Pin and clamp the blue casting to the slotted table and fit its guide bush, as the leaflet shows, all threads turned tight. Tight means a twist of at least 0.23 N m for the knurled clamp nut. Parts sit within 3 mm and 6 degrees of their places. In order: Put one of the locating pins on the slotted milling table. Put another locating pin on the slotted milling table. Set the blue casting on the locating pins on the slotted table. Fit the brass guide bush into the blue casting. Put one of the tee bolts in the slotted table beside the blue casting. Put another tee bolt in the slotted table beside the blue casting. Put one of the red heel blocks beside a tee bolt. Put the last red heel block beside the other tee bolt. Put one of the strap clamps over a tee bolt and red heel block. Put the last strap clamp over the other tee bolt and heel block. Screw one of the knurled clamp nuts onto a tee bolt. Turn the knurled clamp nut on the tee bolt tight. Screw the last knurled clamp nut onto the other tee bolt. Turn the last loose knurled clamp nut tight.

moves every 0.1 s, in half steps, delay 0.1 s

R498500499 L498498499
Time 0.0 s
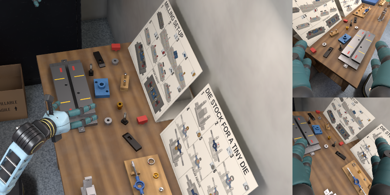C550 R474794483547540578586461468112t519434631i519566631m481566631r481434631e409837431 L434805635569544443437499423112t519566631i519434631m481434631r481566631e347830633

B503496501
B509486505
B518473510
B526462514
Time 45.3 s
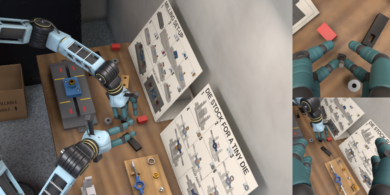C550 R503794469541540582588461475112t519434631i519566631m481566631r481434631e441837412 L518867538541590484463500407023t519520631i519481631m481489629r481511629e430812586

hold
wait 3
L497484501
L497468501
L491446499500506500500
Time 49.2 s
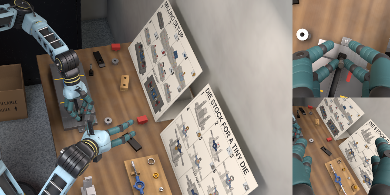C550 R503794469541540582588461475112t519434631i519566631m481566631r481434631e441837412 L472863534524590463416500446023t519520631i519480631m481490628r481510629e407812610

hold
hold
L495500509500498500500
L492500518
L488500532
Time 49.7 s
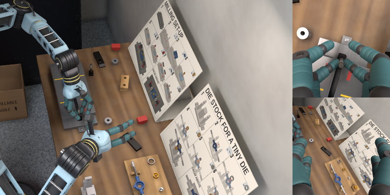C550 R503794469541540582588461475112t519434631i519566631m481566631r481434631e441837412 L472863535524590463416500446023t519520631i519480631m481490628r481510629e407812611

L484500544
L481500552
L480500553
L482500554
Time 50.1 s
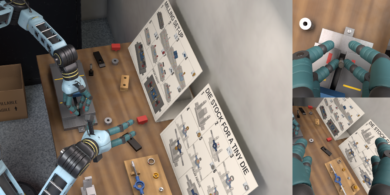C550 R503794469541540582588461475112t519434631i519566631m481566631r481434631e441837412 L470863541524590463416500445023t519520631i519480631m481490628r481510629e401810614

L483500553
L485500545
L487500534
L491500520
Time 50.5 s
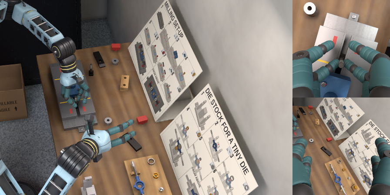C550 R503794469541540582588461475112t519434631i519566631m481566631r481434631e441837412 L467863550524590463416500445023t519520631i519480631m481490628r481510629e395808618

hold
hold
hold
Lm500497499r500503499
Lm500492499r500508499
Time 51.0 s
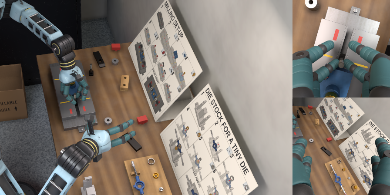C550 R503794469541540582588461475112t519434631i519566631m481566631r481434631e441837412 L467863553524590463416500445023t519520631i519480631m481490628r481510629e393807619

Lm500493498r500507498
Lm500492499r500508499
Lm500496501r500502501
Lm500498503r500499502
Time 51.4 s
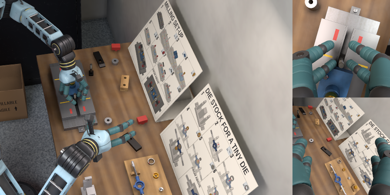C550 R503794469541540582588461475112t519434631i519566631m481566631r481434631e441837412 L467863553524590463416500445023t519520631i519480631m481483627r481518627e393807619

Lm500503502
Lm500507502
Lm500507501
Lm500507501r500499500
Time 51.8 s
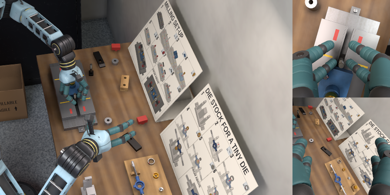C550 R503794469541540582588461475112t519434631i519566631m481566631r481434631e441837412 L467863553524590463416500445023t519520631i519480631m481486629r481516629e393807619

Lm500501500
Lm500497499
Lm500493498
Lm500493498
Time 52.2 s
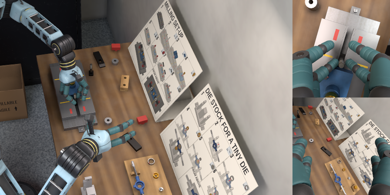C550 R503794469541540582588461475112t519434631i519566631m481566631r481434631e441837412 L467863553524590463416500445023t519520631i519480631m481487629r481516629e393807619

L498490499m500494502r500504502
L497470501m500495503
L497452501
L497440501m500499501
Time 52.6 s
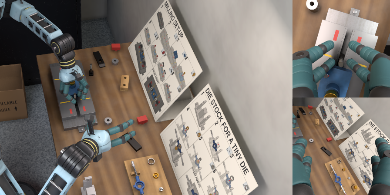C550 R503794469541540582588461475112t519434631i519566631m481566631r481434631e441837412 L467860553524590463416500445023t519520631i519480631m481480631r481519630e393806619

L501446510501490503500
L505458526503472511500
L509474545504452521500
L510486554505434526500
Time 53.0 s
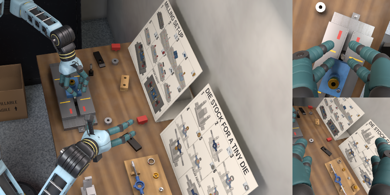C550 R503794469541540582588461475112t519434631i519566631m481566631r481434631e441837412 L467852555524591466422498438023t519520631i519480631m481479631r481519631e393803620

L512492555509424528500
L511494553510418527500
L510496550512416523500e524488495
L509496547512414519500
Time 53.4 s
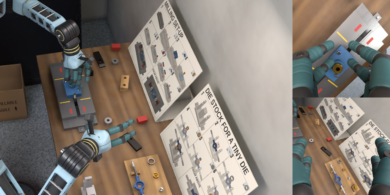C550 R503794469541540582588461475112t519434631i519566631m481566631r481434631e441837412 L469851565521596480457491410023t519520631i519480631m481479631r481520631e395802620

L510498543514414515500
L508498542515412511500
L508498542514412508500
L508498542514412504500
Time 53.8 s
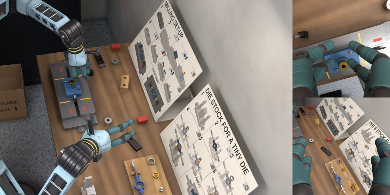C550 R503794469541540582588461475112t519434631i519566631m481566631r481434631e441837412 L471851573517598498507496400023t519520631i519480631m481479631r481520631e399800619

L508500542516412500500
L508500542518414497500
L509500545517414494500
L509500545518414490500
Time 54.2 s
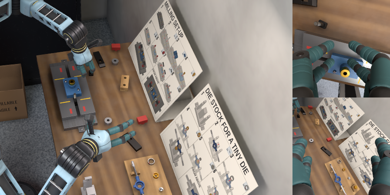C550 R503794469541540582588461475112t519434631i519566631m481566631r481434631e441837412 L473851581514598515556505417023t519520631i519480631m481479631r481520631e402801617

L508502549520414486500
L509504552522416483500
L512506555520422482500
L512510555518432481500
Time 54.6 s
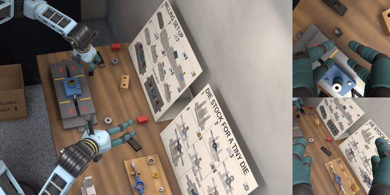C550 R503794469541540582588461475112t519434631i519566631m481566631r481434631e441837412 L475851590510594531589506455023t519520631i519480631m481479631r481520631e405802615

L508516549515450483500
L504526537509472489500
L501526522
hold
